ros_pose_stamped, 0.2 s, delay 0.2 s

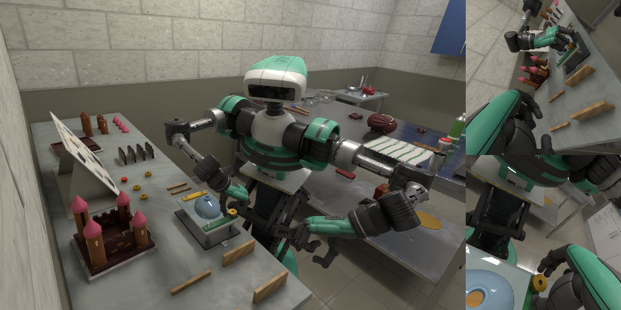R 402 74 93, 0 0 -100, -91 42 0, 36, tips 14 21 124, 24 72 125, 7 73 125, -10 41 66, -21 39 59. L 519 366 188, 39 -13 -91, -4 99 -16, 16, tips 17 -26 107, 17 -69 108, 6 -44 74, -10 -40 66, -21 -39 60. Base. Camera 987 482 658, -72 -53 -45, -61 79 7
right_pose: {position: {x: 0.4023, y: 0.0742, z: 0.0932}, orientation: {x: 0.539, y: -0.843, z: 0.002, w: 0.001}}
right_gripper: {position: 0.0361}
right_thumb: {thumb_x: 0.0143, thumb_y: 0.0214, thumb_z: 0.1240}
right_index: {index_x: 0.0237, index_y: 0.0724, index_z: 0.1253}
right_middle: {middle_x: 0.0067, middle_y: 0.0726, middle_z: 0.1252}
right_ring: {ring_x: -0.0099, ring_y: 0.0405, ring_z: 0.0661}
right_little: {little_x: -0.0212, little_y: 0.0388, little_z: 0.0595}
left_pose: {position: {x: 0.5189, y: 0.3661, z: 0.1875}, orientation: {x: -0.038, y: 0.976, z: -0.075, w: 0.199}}
left_gripper: {position: 0.0156}
left_thumb: {thumb_x: 0.0170, thumb_y: -0.0256, thumb_z: 0.1066}
left_index: {index_x: 0.0170, index_y: -0.0687, index_z: 0.1080}
left_middle: {middle_x: 0.0064, middle_y: -0.0437, middle_z: 0.0743}
left_ring: {ring_x: -0.0100, ring_y: -0.0399, ring_z: 0.0658}
left_little: {little_x: -0.0211, little_y: -0.0388, little_z: 0.0597}
base: {forward: 0.0000, left: 0.0000, turn_left: 0.000}

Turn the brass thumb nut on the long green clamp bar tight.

right_pose: {position: {x: 0.4034, y: 0.0747, z: 0.0938}, orientation: {x: 0.840, y: -0.542, z: 0.005, w: 0.003}}
right_gripper: {position: 0.0363}
right_thumb: {thumb_x: 0.0141, thumb_y: 0.0212, thumb_z: 0.1240}
right_middle: {middle_x: 0.0067, middle_y: 0.0730, middle_z: 0.1254}
right_ring: {ring_x: -0.0099, ring_y: 0.0405, ring_z: 0.0658}
right_little: {little_x: -0.0209, little_y: 0.0388, little_z: 0.0595}
left_pose: {position: {x: 0.5188, y: 0.3662, z: 0.1872}, orientation: {x: -0.038, y: 0.976, z: -0.076, w: 0.199}}
left_gripper: {position: 0.0155}
left_thumb: {thumb_x: 0.0169, thumb_y: -0.0248, thumb_z: 0.1067}
left_index: {index_x: 0.0167, index_y: -0.0687, index_z: 0.1079}
left_middle: {middle_x: 0.0064, middle_y: -0.0438, middle_z: 0.0744}
left_ring: {ring_x: -0.0101, ring_y: -0.0396, ring_z: 0.0655}
left_little: {little_x: -0.0214, little_y: -0.0392, little_z: 0.0591}
base: {forward: 0.0000, left: 0.0001, turn_left: 0.000}
